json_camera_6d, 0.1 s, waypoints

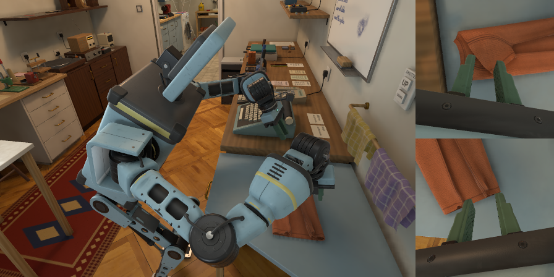R 314 171 717, 32 69 65, 92 -5 -40, 30. L 302 -17 948, 53 80 29, -50 57 -66, 27. Base. Camera 1459, -4 -84 -55
{"right": {"position": [0.314, 0.171, 0.717], "rotation": [0.247, -0.721, 0.647, 0.916, -0.045, -0.400], "gripper": 0.030}, "left": {"position": [0.302, -0.017, 0.948], "rotation": [0.687, -0.206, -0.696, -0.495, 0.568, -0.657], "gripper": 0.027}, "base": [0.000, 0.000, 0.000]}

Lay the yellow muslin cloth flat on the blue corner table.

{"right": {"position": [0.321, 0.165, 0.721], "rotation": [0.246, -0.770, 0.589, 0.884, -0.071, -0.461], "gripper": 0.030}, "left": {"position": [0.319, -0.026, 0.948], "rotation": [0.584, -0.219, -0.782, -0.571, 0.574, -0.587], "gripper": 0.027}, "base": [-0.001, 0.000, 0.000]}
